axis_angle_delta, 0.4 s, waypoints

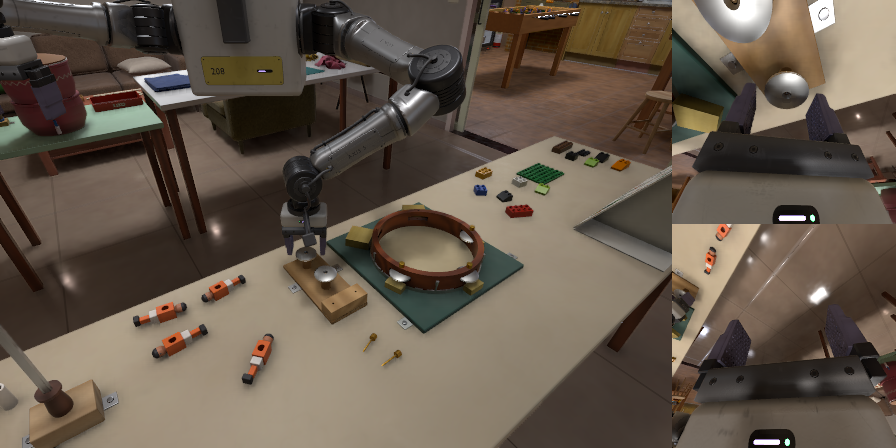R 512 -259 392, 0 0 -100, 0 -100 0, 94. L 445 178 58, 0 0 -100, -1 -100 0, 63. Base. Camera 1088 254 574, -82 -1 -58, -1 100 0

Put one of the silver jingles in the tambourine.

right position: 0.0 0.0 0.0
left position: 0.0 0.0 -0.3; rotation: -0.19 -0.07 0.98 0.4; gripper: 2.5
base: 0.0 0.0 0.0
